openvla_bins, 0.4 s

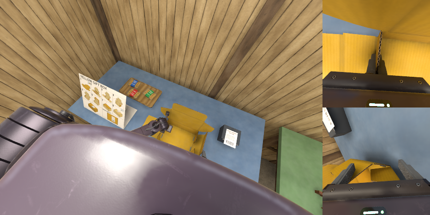R 232 324 735, 31 -20 93, -45 83 33, 110. L 31 157 897, 11 27 96, 91 36 -20, 3. Base. Camera 879, 0 -48 -88

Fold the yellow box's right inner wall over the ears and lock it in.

106 130 127 129 138 143 255 129 128 128 128 128 128 0 128 128 128
